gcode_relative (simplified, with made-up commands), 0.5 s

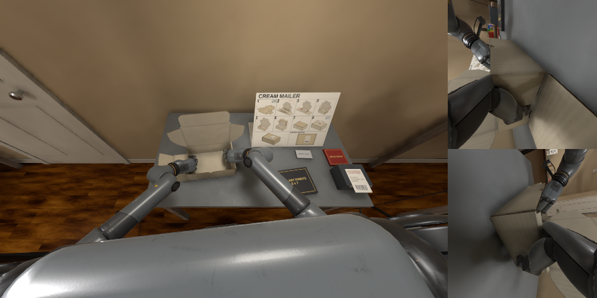R 511 -95 812, 62 1 -78, -1 100 0, 10, tips 16 38 121, 25 65 124, 6 65 124, -14 64 120. L 501 134 803, 72 4 -69, -1 100 4, 0, tips 17 -37 123, 24 -51 125, 6 -50 124, -13 -48 119. Base. Head -6 58. Camera 115 -8 1524, 53 -5 -85, -10 -99 0

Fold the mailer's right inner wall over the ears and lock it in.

T1 G91 G1 X-0.6 Y0.3 Z-0.8 A0.0 B0.0 C0.0 S0.0
T1 M100 (thumb) 1.7 5.3 -2.3
T1 M100 (index) -0.2 -2.3 -0.3
T1 M100 (middle) 0.0 -1.7 -0.2
T1 M100 (ring) 0.1 -1.9 -0.9
T2 G91 G1 X0.0 Y0.0 Z0.0 A0.0 B0.0 C0.0 S0.4
